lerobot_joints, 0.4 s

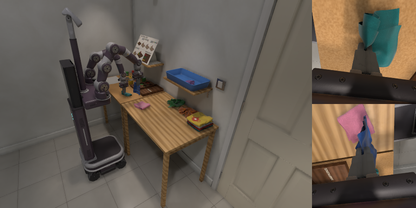R joints -5 17 3 110 0 49 -85, 425 -154 257, 0 0 -100, -100 0 0, 3. L joints -6 28 35 101 1 16 -84, 397 151 46, -1 0 -100, 100 0 -1, 3. Torso joints 678. Base. Camera -293 -1562 951, 48 72 -50, 84 -54 2
{"right_j1.pos": -5.4, "right_j2.pos": 17.2, "right_j3.pos": 3.0, "right_j4.pos": 109.9, "right_j5.pos": 0.1, "right_j6.pos": 49.4, "right_j7.pos": -84.6, "right_grip.pos": 3, "left_j1.pos": -6.3, "left_j2.pos": 28.1, "left_j3.pos": 35.2, "left_j4.pos": 101.1, "left_j5.pos": 0.8, "left_j6.pos": 15.9, "left_j7.pos": -84.2, "left_grip.pos": 4, "t1.pos": 677.6, "forward.pos": 0.0, "left.pos": 0.0, "turn_left.pos": 0.0}

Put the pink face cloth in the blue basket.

{"right_j1.pos": -5.4, "right_j2.pos": 17.3, "right_j3.pos": 3.0, "right_j4.pos": 109.9, "right_j5.pos": 0.1, "right_j6.pos": 49.4, "right_j7.pos": -84.7, "right_grip.pos": 0, "left_j1.pos": -7.0, "left_j2.pos": 27.3, "left_j3.pos": 40.1, "left_j4.pos": 105.6, "left_j5.pos": 1.7, "left_j6.pos": 7.4, "left_j7.pos": -84.6, "left_grip.pos": 0, "t1.pos": 677.6, "forward.pos": 0.0, "left.pos": 0.0, "turn_left.pos": 0.0}
